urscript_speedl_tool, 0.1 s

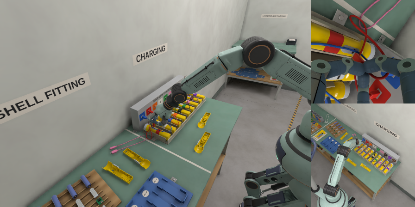R -32 590 735, -52 84 18, -69 -53 49, 0, tips 0 -5 131, 9 3 133, -7 5 133. Base. Camera 679, -2 53 85, 100 4 0

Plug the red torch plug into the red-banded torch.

speedl(in_tool([0.015, 0.000, 0.001, 0.00, 0.00, 0.00]), a=5)
rq_move(255)
set_thumb([0.000, 0.000, 0.000])
set_index([0.000, 0.000, 0.000])
set_middle([0.000, 0.000, 0.000])
set_base([0.000, 0.000, 0.00])
